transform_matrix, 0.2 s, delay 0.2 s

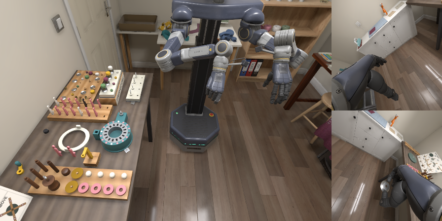R 567 -32 1042, 0 0 -100, 97 -22 0, 19, tips 16 20 107, 18 64 108, 6 44 68, -10 41 60, -21 41 54. L 560 205 1097, 0 0 -100, -100 0 0, 96, tips 15 12 123, 21 -106 124, 4 -106 125, -13 -107 122, -28 -104 102. Base. Camera 1215 -245 1629, -69 -3 -72, -5 100 1
right matrix: 0.224 0.975 0.001 0.567 0.975 -0.224 -0.001 -0.032 0.000 0.001 -1.000 1.042; gripper: 0.019; thumb: 0.016 0.020 0.107; index: 0.018 0.064 0.108; middle: 0.006 0.044 0.068; ring: -0.010 0.041 0.060; little: -0.021 0.041 0.054
left matrix: 0.000 -1.000 -0.002 0.560 -1.000 0.000 0.000 0.205 0.000 0.002 -1.000 1.097; gripper: 0.096; thumb: 0.015 0.012 0.123; index: 0.021 -0.106 0.124; middle: 0.004 -0.106 0.125; ring: -0.013 -0.107 0.122; little: -0.028 -0.104 0.102
base: 0.000 0.000 0.000

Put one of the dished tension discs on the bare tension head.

right matrix: 0.224 0.975 0.001 0.567 0.975 -0.224 -0.001 -0.032 -0.001 0.001 -1.000 1.042; gripper: 0.017; thumb: 0.016 0.021 0.106; index: 0.019 0.061 0.106; ring: -0.010 0.041 0.059; little: -0.021 0.041 0.055
left matrix: 0.000 -1.000 -0.003 0.560 -1.000 0.000 0.000 0.205 0.000 0.003 -1.000 1.097
base: -0.090 -0.070 -0.054
